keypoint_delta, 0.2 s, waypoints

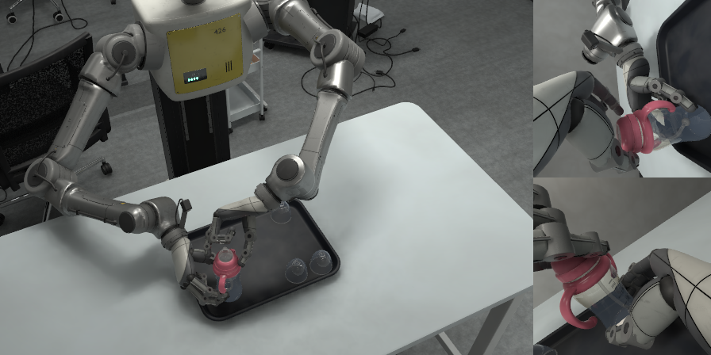R -104 1167 759, 88 44 -19, -22 0 -98, 50, tips 13 15 134, 25 81 135, 7 82 135, -11 47 60. L -100 1068 767, -24 64 -73, 96 2 -29, 40, tips 12 -11 134, 16 -89 136, 7 -47 77, -11 -44 68. Camera 1207, -1 73 68, 100 1 0

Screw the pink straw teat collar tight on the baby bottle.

R500500500496500486503500514t503531493i499485497m499484496r500499500 L468499506556499508560498469t500498500i500499500m500500502r500500502
